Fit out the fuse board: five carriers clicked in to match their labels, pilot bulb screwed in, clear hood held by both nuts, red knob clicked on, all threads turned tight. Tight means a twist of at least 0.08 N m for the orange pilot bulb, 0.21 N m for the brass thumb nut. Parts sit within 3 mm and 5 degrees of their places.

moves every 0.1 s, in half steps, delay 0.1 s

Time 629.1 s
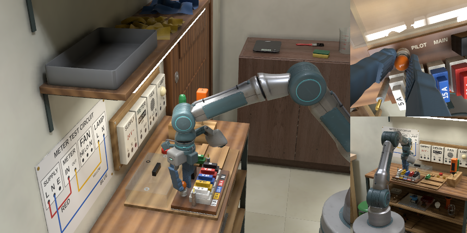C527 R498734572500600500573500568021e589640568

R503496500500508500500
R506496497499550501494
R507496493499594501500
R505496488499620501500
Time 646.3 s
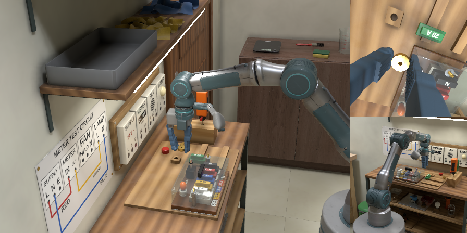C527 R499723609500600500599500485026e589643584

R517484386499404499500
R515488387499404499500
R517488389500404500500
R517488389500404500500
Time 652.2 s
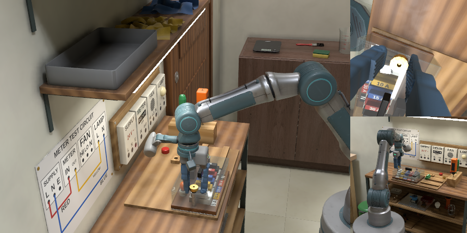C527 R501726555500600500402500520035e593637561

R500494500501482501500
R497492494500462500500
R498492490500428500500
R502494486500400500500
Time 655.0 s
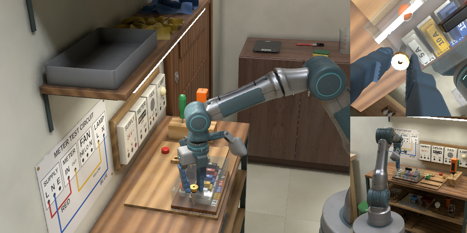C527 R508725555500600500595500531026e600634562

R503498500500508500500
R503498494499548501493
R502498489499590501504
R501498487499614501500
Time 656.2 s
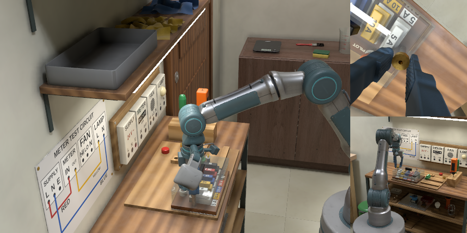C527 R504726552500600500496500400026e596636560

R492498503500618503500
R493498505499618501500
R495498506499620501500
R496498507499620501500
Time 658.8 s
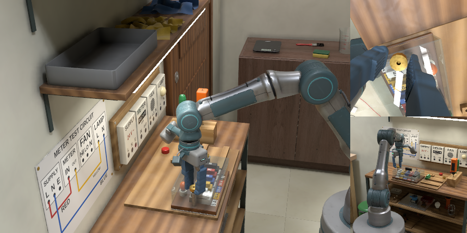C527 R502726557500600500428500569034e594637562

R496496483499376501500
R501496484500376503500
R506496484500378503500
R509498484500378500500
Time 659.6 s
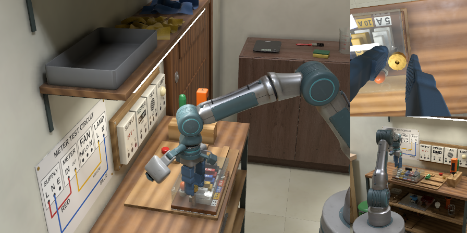C527 R502726551499600500447499415034e595637560

R520498499501378499500
R519498503501376499500
R519498506501376499500
R518498510500376500500
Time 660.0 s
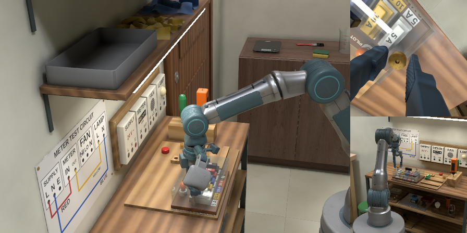C527 R506725550499600500532500405034e598635560

R515496513500378500500
R512496516501378499500
R507498517501376499500
R502500515501382499500
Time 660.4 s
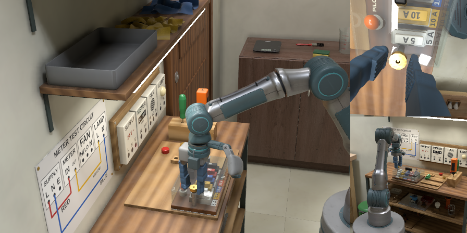C527 R509725553499600499589501455034e600633561

R499500513503412500500
R498498509501448501500
R499498501500476500500
R500498500
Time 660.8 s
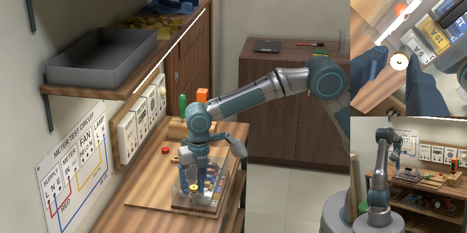C527 R508726555499600500596501528034e600633562

hold
hold
R503496500501502501486
hold
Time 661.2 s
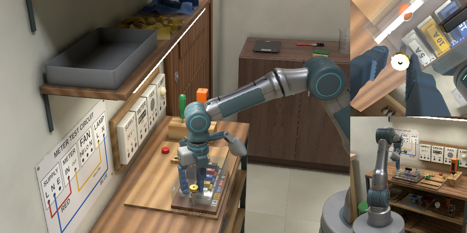C527 R508726555500600499595500532034e599634562

R503498500500500500500
hold
R503498500500508500500
R503498494500548500493
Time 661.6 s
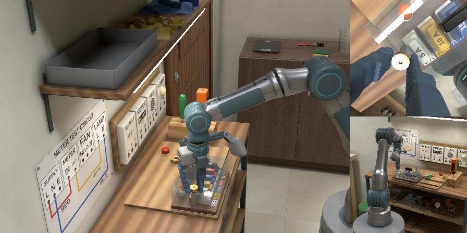C527 R508726555500600500595500531026e600634562

R501498490499590501504
R501498487499614501500
R498498487499620501500
R495498488499620501500
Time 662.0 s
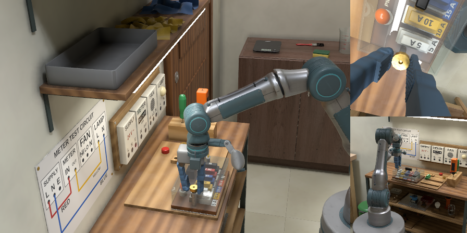C527 R508726553500600500595500468026e599634561

R494498489499620501500
R492498490499618501500
R490498493499618501500
R490498496499620501500
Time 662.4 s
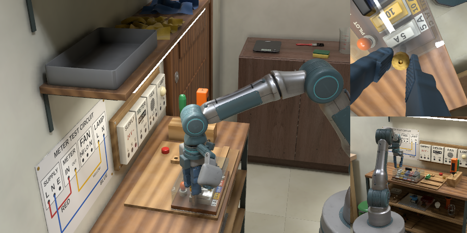C527 R506726552500600500538500408026e597635560

R490498499500620503500
R492498500500620503500
R492498503500620503500
R493498505499620501500
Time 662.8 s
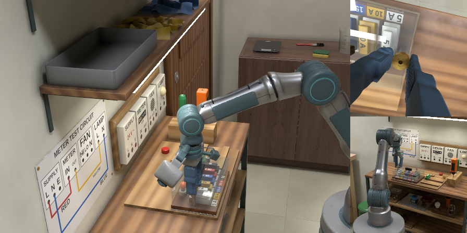C527 R503726552500600500455500411026e595636560

R495498506499620501500
R496498507500620503500
R498498509500620503500
R500498508499620501500
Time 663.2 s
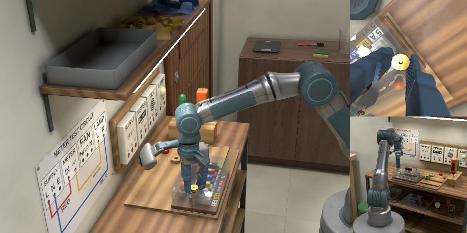C527 R502726554500600500406500465026e594637561

R503498508499620501500
R506498508500620500500
R507498507500620500500
R509498505500620500500
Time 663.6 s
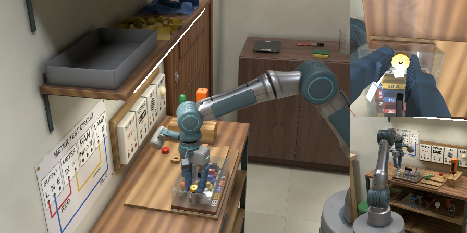C527 R502726557499600499418500557026e594637562

R510498504500612500500
R506498500500572500500
R501498499500528500500
hold
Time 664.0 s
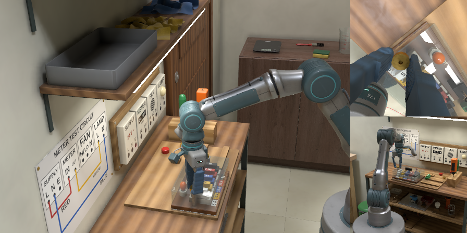C527 R504726558500600500468500595026e596636562

hold
R499498499499500501510
R499498499499500501508
hold
hold
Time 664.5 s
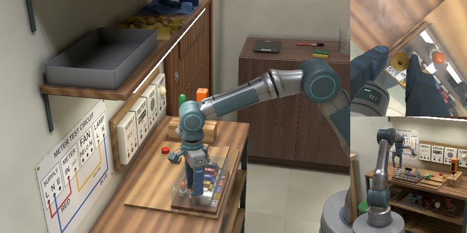C527 R504726558499600500469500595034e596636562

R501496499500496500500
R500496500500482500500
R496496502500462500500
R493496499500428500500
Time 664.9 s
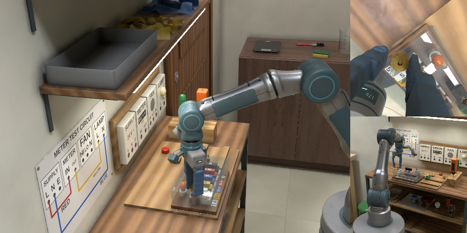C527 R503726558500600500461500592034e596636562

R490498493501400501500
R491498486501386501500
R493498483501382501500
R498496485500382500500
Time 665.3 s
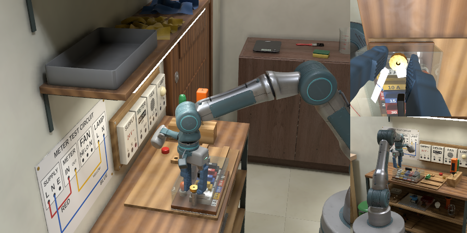C527 R501726556499600500411499545034e594637562

R501496484500382500500
R503496484500382500500
R506498484500382500500
R511498485500384500500
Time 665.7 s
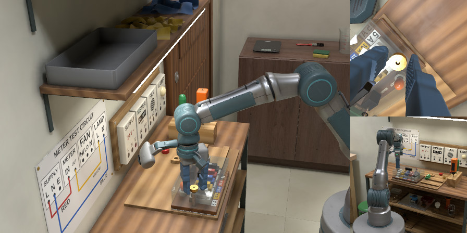C527 R501726553500600500404500473034e593638561

R514498488500384500500
R517498491500382500500
R517498493500382500500
R517498496500384500500
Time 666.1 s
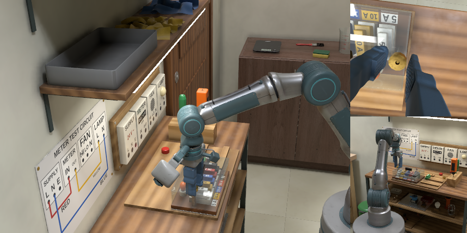C527 R503726551499600500466500406034e595636560

R518498500500384500500
R517496505500382500500
R517498508501382499500
R515498511501382499500
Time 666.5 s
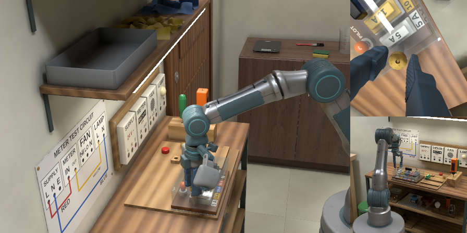C527 R506726551499600500548500412034e598634560

R513498512501384499500
R511496515501384499500
R508498515501382499500
R504498517501382499500
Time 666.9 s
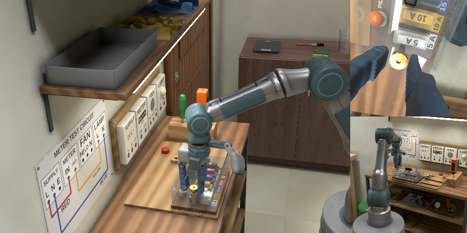C527 R509726553499600500597501477034e600633561

R501498517500382500500
R497498516501384501500
R494498516501384501500
R491498513503382500500
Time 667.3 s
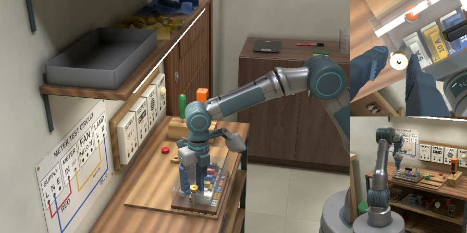C527 R508726556499600499587501548034e600633562

R489498509503388500500
R492498503501416501500
R494498500501448501500
R499498499501476501500
